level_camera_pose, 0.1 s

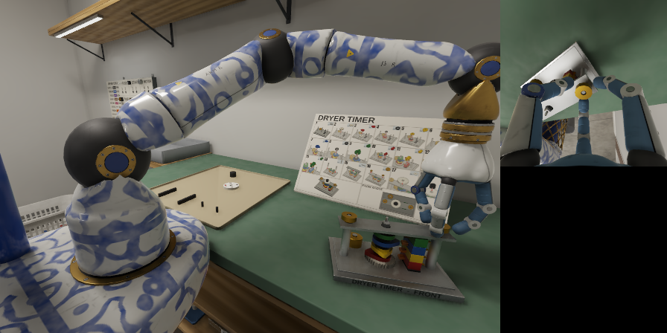R 338 213 358, 1 100 0, 19 0 -98, 35, tips 0 -25 146, 22 13 146, -22 13 146. Base. Camera 320, 0 29 96, 100 0 0
R584553340501600500519500402035t500500500i500500500m500500500 B500500500

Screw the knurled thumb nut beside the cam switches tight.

R584553340500600500564500423035
